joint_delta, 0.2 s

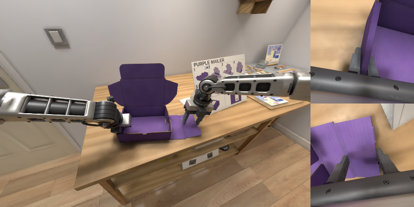R joints 101 52 -116 100 -81 66 -132, 452 -240 27, 1 13 -99, -8 -99 -13, 61. L joints 96 32 -114 113 -125 64 -91, 478 98 23, 49 -4 -87, -7 -100 0, 9. Torso joints 377. Base. Head -8 38. Camera 125 -12 423, 78 -11 -62, -14 -99 0

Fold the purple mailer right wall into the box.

R515500514505526509500499 L492499496500479497515498 B500500500 E501500
